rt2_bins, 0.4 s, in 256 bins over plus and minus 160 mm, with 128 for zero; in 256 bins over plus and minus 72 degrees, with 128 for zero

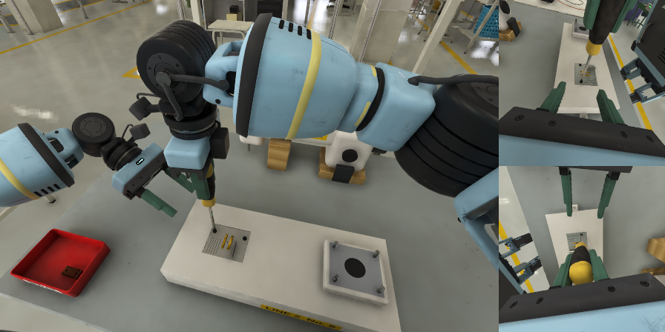R 419 110 222, 0 -1 -100, 100 -2 0, 29. L 446 182 137, -27 -81 -52, -95 31 1, 59. Base. Head 6 45. Camera 161 8 530, 71 7 -70, 10 -99 0

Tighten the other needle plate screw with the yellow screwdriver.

0 128 128 128 127 129 39 254 128 128 128 128 128 128 119 128 128 128 128 128
